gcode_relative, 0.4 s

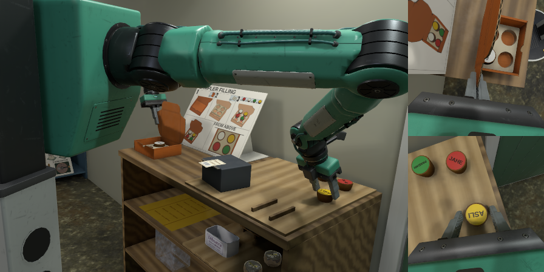R 427 -594 840, 40 -28 -87, -59 -81 -1, 57. L 751 134 906, -21 -35 -91, -87 49 1, 2. Base. Camera -553 -598 1216, 90 35 -24, 37 -93 3

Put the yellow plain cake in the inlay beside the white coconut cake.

T1 G91 G1 X0.5 Y0.0 Z-0.7 A0.0 B0.0 C0.0 S53.7
T2 G91 G1 X0.0 Y0.0 Z0.0 A0.0 B0.0 C0.0 S4.9
